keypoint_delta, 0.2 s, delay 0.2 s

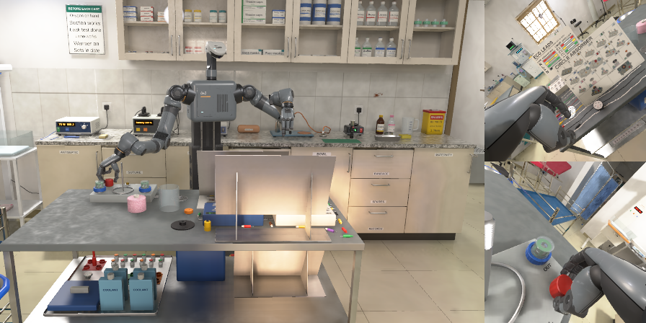R -659 584 1948, 0 100 1, -97 0 -24, 40, tips 16 18 123, 26 75 125, 6 75 125, -13 40 67. L 233 365 2144, 0 100 0, -1 0 100, 12, tips 17 -27 123, 25 -66 125, 6 -44 75, -13 -40 67. Base. Camera 656, 0 24 97, 100 -2 0

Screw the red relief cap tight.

R498499501470499515533500484t500501500i500498500m500496500r500500501 L499500501501500504501499495t500500500i500500500m500500500r500500499 B500500500
